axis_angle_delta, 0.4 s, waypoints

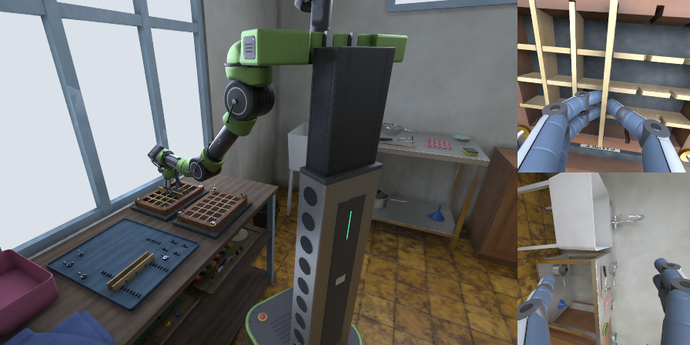R 433 -609 306, 65 -71 -28, 19 -21 96, 126, tips 0 -75 146, 12 74 147, -12 74 147. L 650 386 64, -8 6 -100, 52 -85 -9, 2, tips 0 10 145, 12 -9 146, -12 -8 147. Base. Camera -654 619 721, 79 -46 -40, -51 -86 -1

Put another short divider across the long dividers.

right position: 0.0 0.0 0.0; index: 0.0 0.0 0.0; middle: 0.0 0.0 0.0
left position: 0.0 0.0 -0.1; gripper: 1.0; thumb: 0.0 0.4 0.0; index: 0.0 -0.4 0.0; middle: 0.0 -0.4 0.0
base: 0.0 0.0 0.0
